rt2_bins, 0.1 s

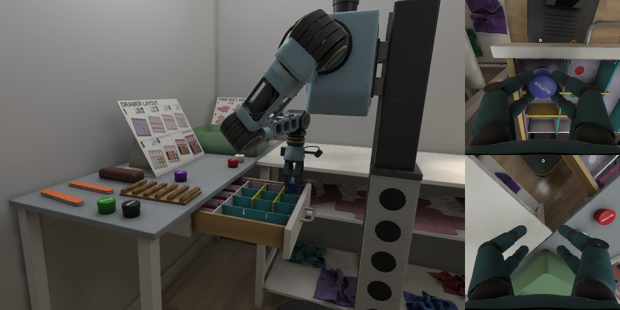R 342 -314 219, 0 0 -100, 66 75 0, 46, tips 19 -31 131, 19 32 131, -19 31 131, -19 -31 131. L 184 -106 75, 0 1 -100, -8 100 1, 24, tips 19 20 130, 19 -20 130, -19 -19 130, -19 20 130. Base. Camera -50 875 384, 42 -88 -21, -90 -44 2

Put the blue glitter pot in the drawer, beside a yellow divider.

0 128 128 128 128 128 128 149 128 128 128 128 128 128 128 128 128 128 128 128 128 128 120 128 128 128 233 128 128 128 128 128 128 128 128 128 128 128 128 128 128 128
